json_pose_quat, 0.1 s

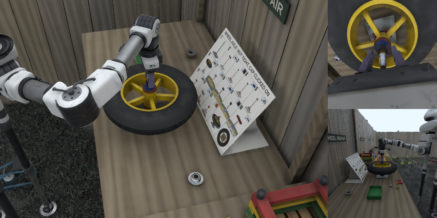R 713 23 1005, 0 1 -100, -5 100 1, 46. Base. Camera 578 -919 1823, 14 69 -71, 98 -19 1
{"arm": {"position": [0.713, 0.023, 1.005], "rotation": [0.001, -0.023, 1.000, 0.004], "gripper": 0.046}, "base": [0.000, 0.000, 0.000]}

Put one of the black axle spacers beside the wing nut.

{"arm": {"position": [0.713, 0.023, 0.990], "rotation": [0.003, -0.023, 1.000, 0.004]}}
